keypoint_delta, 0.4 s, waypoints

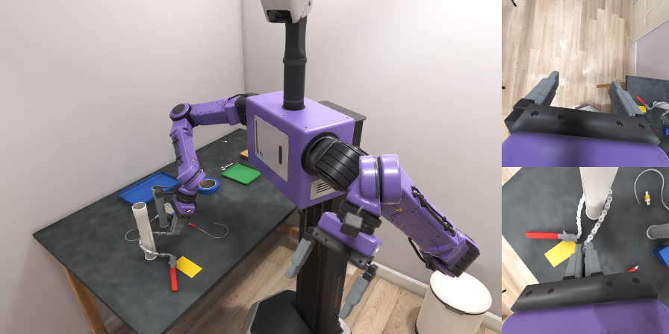R -287 739 874, -35 92 -18, -46 0 89, 9. L 98 450 371, -48 80 -36, -73 -13 67, 94. Base. Camera 1642, -2 49 87, 100 3 0

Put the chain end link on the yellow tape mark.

R538538450475493511486493498 L500500500 B500500500
